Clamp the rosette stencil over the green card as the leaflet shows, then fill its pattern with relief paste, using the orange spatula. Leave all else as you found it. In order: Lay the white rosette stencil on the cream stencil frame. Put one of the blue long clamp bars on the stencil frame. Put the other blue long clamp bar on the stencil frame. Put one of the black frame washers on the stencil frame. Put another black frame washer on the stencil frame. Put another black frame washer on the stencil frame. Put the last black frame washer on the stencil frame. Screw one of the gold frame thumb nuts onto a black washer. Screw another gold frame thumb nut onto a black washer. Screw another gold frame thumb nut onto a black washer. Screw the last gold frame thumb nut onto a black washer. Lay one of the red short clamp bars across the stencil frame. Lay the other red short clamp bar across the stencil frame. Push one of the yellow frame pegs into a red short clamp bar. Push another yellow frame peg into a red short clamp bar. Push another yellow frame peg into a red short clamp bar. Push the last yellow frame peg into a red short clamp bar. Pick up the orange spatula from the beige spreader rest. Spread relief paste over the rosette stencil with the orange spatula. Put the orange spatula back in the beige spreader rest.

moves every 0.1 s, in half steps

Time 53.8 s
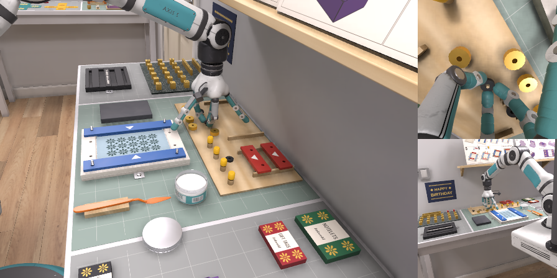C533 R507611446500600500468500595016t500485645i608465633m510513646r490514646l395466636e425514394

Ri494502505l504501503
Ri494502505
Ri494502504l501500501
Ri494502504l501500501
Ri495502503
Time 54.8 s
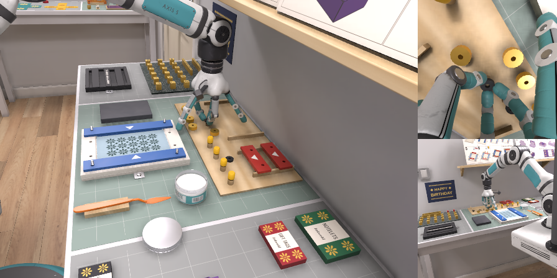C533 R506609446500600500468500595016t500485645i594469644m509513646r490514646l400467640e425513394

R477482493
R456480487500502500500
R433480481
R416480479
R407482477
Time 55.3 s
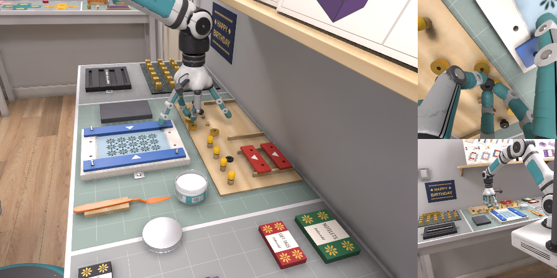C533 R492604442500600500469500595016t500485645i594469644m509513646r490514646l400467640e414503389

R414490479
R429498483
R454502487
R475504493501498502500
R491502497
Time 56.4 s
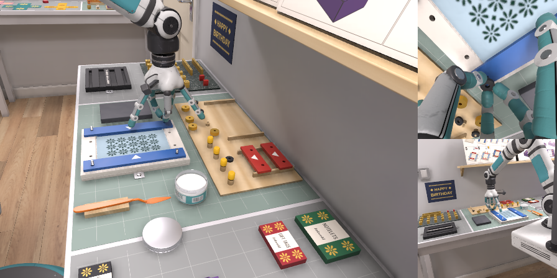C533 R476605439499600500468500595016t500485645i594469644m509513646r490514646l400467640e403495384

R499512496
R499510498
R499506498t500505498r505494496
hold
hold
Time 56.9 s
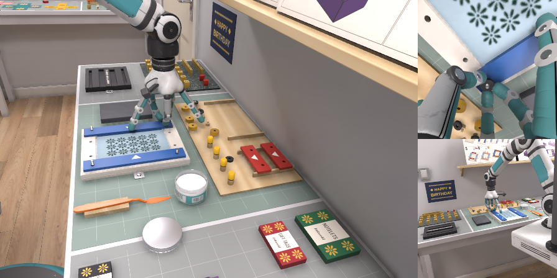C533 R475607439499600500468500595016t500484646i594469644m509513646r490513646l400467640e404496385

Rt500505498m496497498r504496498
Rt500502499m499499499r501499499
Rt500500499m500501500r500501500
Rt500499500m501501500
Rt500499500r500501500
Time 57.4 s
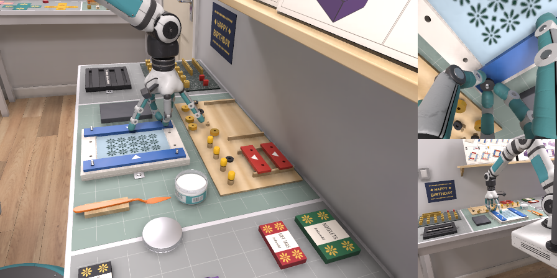C533 R475607438499600500468500595019t500483646i594469644m510514646r490515646l400467640e404496385

Rt500499500m501501500r499501500
Rt500497500m502502500r498502500
Rt500497500m502503500r498502500
Rt500496500i508497495l495498496
Ri511497493l493498495
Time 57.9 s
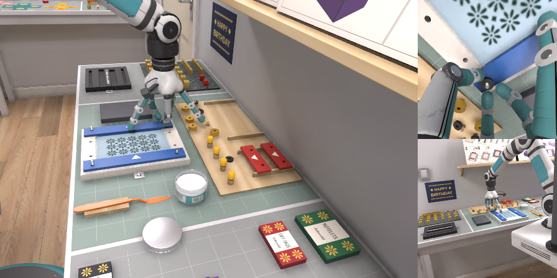C533 R475607438499600500468500595026t500479646i598468641m512517646r488517646l398467639e404496385

Rt500498500i510497493m501501500r499501500l493498494
R499494498i507498495m501501500r499501500l493498494
R502488499r499501500l493498494
R507482510t500499500i504499496l494498495
R512480525i504499497
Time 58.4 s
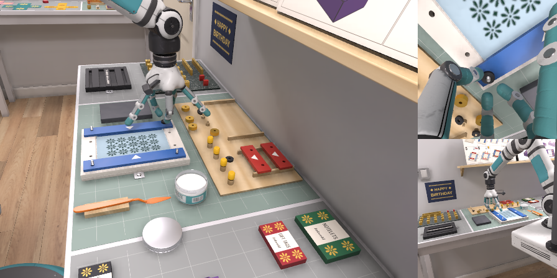C533 R477604440500600500468499595029t500477646i605466636m513518646r487518646l388463630e404496385

R523484545498500501500i504499496
R533488563
R540494580
R544500587i504498496
R547504588i505498496
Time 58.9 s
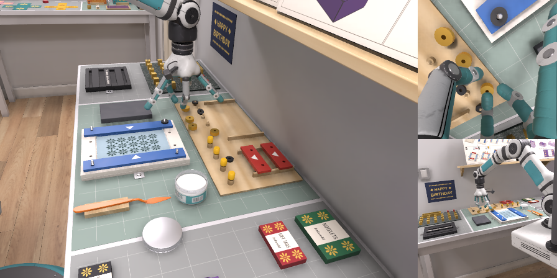C533 R487603461499600499468501595029t500477646i605466636m513518646r487518646l387463629e413505396

R546506584
R538508574i503499497
R529510558i504499497
R520508536
R510504518i503499498
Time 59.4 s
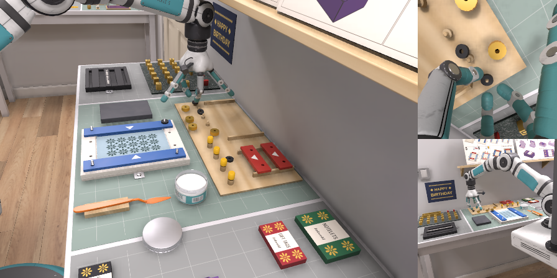C533 R495606477499600499468501595029t500477646i608465633m513518646r487518646l387463629e423522409

R504500505i504499496
Ri504499496
hold
Ri502499498
R499498498
R499502498
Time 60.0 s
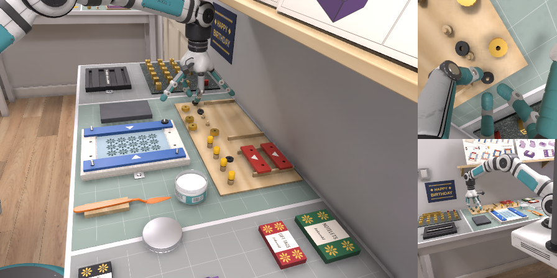C533 R495606478499600499468500595029t500477646i613463629m513518646r487518646l387463629e423523409

R499506498
R499514498
R499518498502500499500
R499516498
R499508496
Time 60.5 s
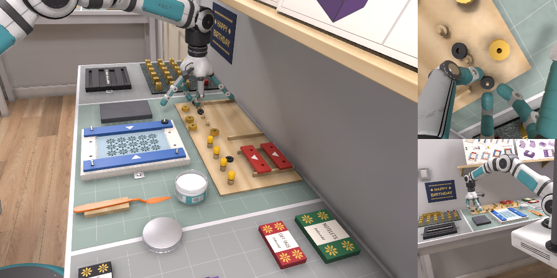C533 R495610478500600500468500595029t500477646i613463629m513518646r487518646l387463629e424523410

R499504498
hold
R499498498
Rt500501500m500499500r501499500
Rt500504500m498497500r503496500
hold
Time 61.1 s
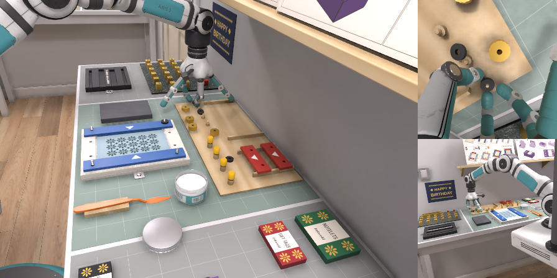C533 R495611478500600500468500595025t500479646i613463629m512517646r488516647l387463629e424524410

Rt500504500m497497500r503496500
Rt500504500m497497500r503496500
Rt500504500m497496500
Rt500501500m500499500r501499500
Rt500503498i499500501m499498498r502497498l501500501
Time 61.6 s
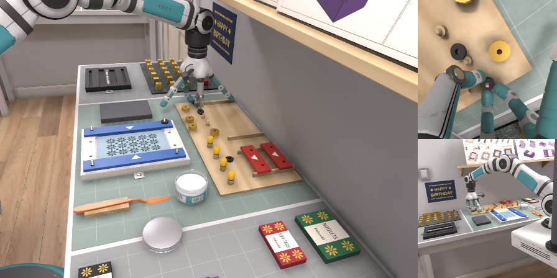C533 R495611478500600500468500595018t500482647i613463629m510514647r490513647l387463629e424524410

Rt500506496i495502505m497496496r504495496l504501503
Rt500508495i494502505m496494496r505494495l507502506
Rt500507496i494502505m497495497r504494496l506502505
Ri494502505l506502505
Ri494502505l506502505
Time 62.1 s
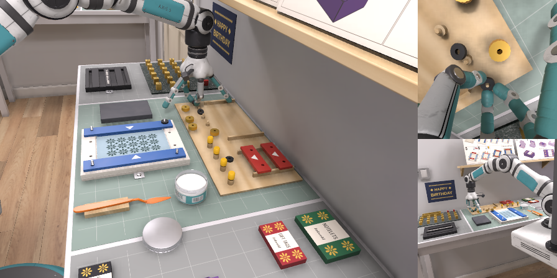C533 R495611478500600500468500595016t500484645i605466636m509513645r491512646l395466636e424524410

Ri494502505l506502505
Ri494502504l506502504
Rl503501502
R499496496
R499494496i497501502l503501501
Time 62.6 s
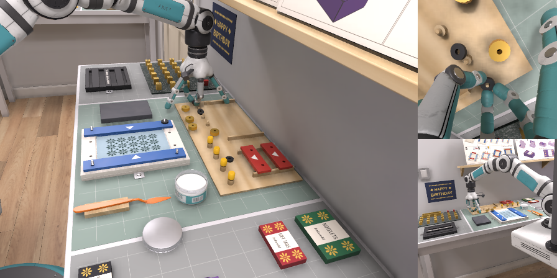C533 R495611478500600500468500595016t500484645i598468641m509513645r491512646l401468641e424523410

R499488496i496501502
R499484496t500505498m497494498l503501502
R493484492m497497498l505502503
R485482486500498500500t500497502i498501501m500500501r501499500l504501502
R467478475500496500500t500498501i500501500m500501500r501500500l500500499
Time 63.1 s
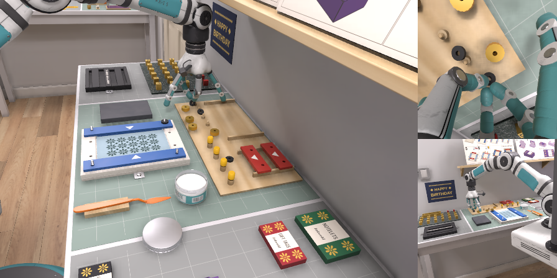C533 R493607476500600500467500594007t500489643i593470643m507509644r493508644l408470644e422520408

R449478464500496500500t500495504i519494486m502504503r498504503l480494485
R434480452502494499500t500496502r499503502
R423482443502494499500t500501500i513495490m499500500r501500500l487496491
R419486436500496500500t500501501i506498495m500500501r500501501l494498495
R429490441t500502499i502499499m499499499r501499499l499499499
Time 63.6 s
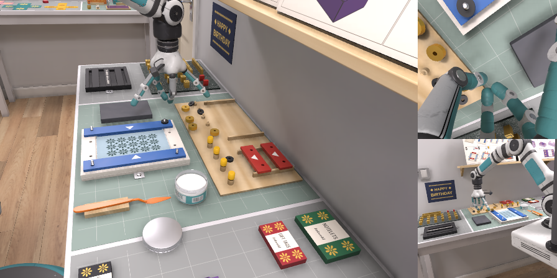C533 R474603462501600501463499593011t500486646i612464630m508511646r492511646l388464630e408502396

R462494466t500499501i501500499m500501501r499501501l498499499
R491498490m500500501
Rt500499501i501500499
hold
hold
Rt500496500m502503500r498503500
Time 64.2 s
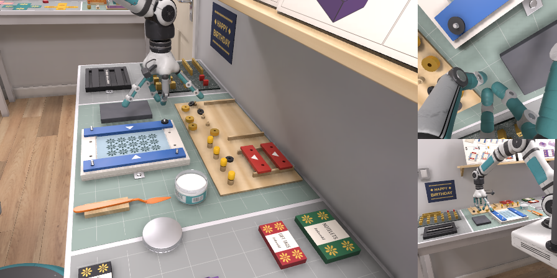C533 R471602460500600501463499593013t500486646i613464629m508512647r492511647l388463630e404499393

Rt500493500m504506500r496506500
Rt500490500m506508500r494508500
hold
hold
hold
hold
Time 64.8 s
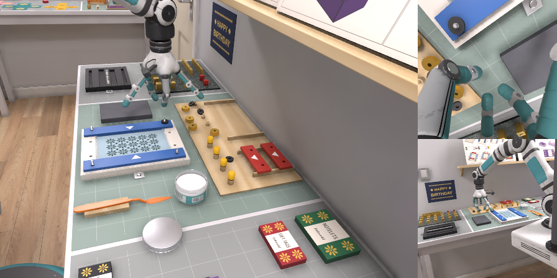C533 R471602460500600501463499593033t500475646i613464629m514520647r486520646l388463630e404499393

hold
R502496499t500501500m499498500r501499500
R510492505500496500500t500505498i498501502m497495498r503496498l500501500
R524490517500490500500t500501499i500499500m499498499r501499499l499500499
R543492530500486500500t500500501i500499500m500501500r500500501l498499498
R560500544500480500500i501500499m501502501
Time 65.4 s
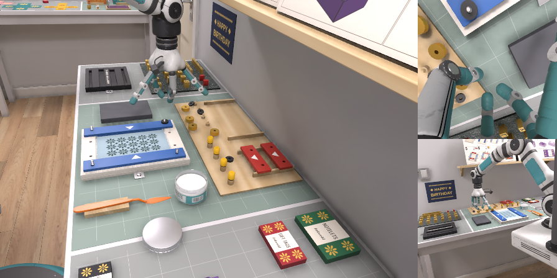C533 R476601464500600500457500590029t500477646i613463629m513517646r487518646l389464631e408503397

R571510551500474500500r499501501
R565518547500476500500l499500499
R552520538500482500500
R533514523501488497500
R516508510
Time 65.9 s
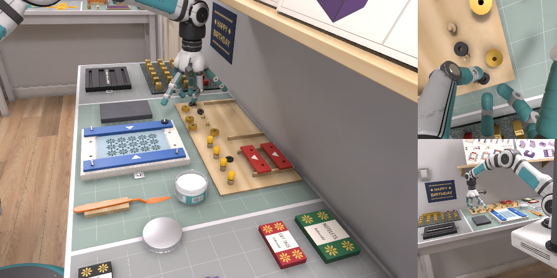C533 R492605476499600499440500580031t500477647i613464629m513519647r486519647l387463629e420518407

R505502503502498499500
R502500499
hold
hold
R499502498
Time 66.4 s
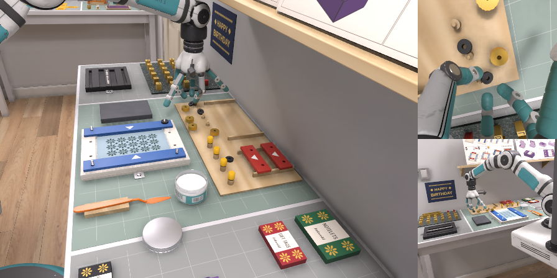C533 R492606476500600500440500580031t500477647i613464629m513519647r486519647l387463629e421519408

R499508498
R499514498
R499516498
R499514498
R499510498
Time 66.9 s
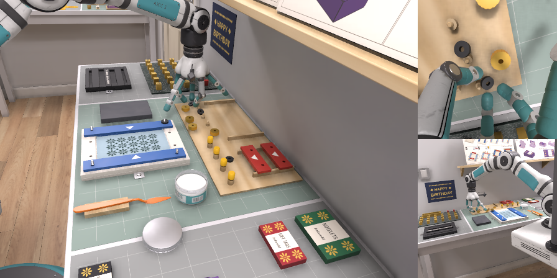C533 R492610476500600500440500580031t500477647i613464629m513519647r486519647l387463629e421520408

R500506494
R499500492
R500498487
R499498484
R500498485
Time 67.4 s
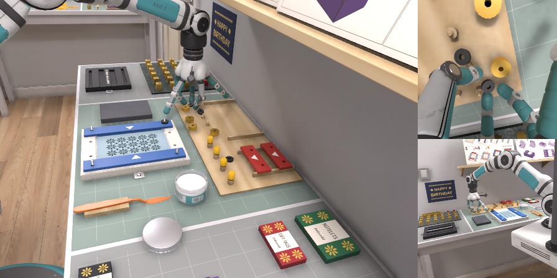C533 R493611474500600500440500580031t500477647i613464629m513519647r486519647l387463629e421519407

R499496490
hold
hold
hold
R497492499
R497486499
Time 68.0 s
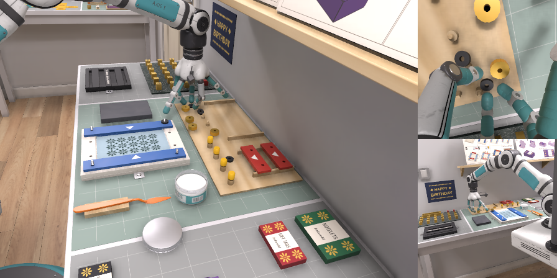C533 R492610473500600500440500580031t500477647i613464629m513519647r486519647l387463629e421518407

R496476501500496500500
R495468506500488500500
R497464505500476500500
R501470504500466500500
R504486501500464500500
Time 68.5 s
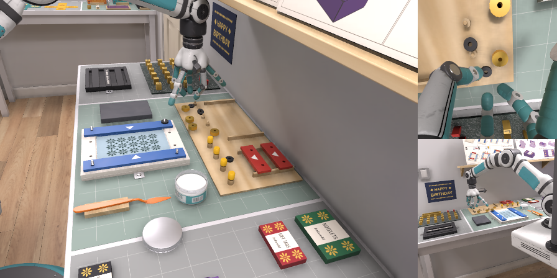C533 R492603475500600500425500566031t500477647i613464629m513519647r486519647l387463629e420517406

R504504499500466500500
R501516497500478500500
R499522498
R499518498502498499500
R499510498
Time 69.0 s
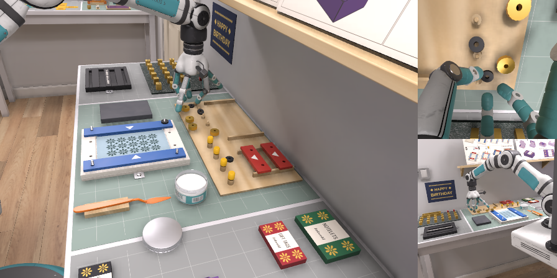C533 R493607475500600500416500555031t500477647i613464629m513519647r486519647l387463629e421518407

hold
hold
hold
R499502498
R499506498
R501514497
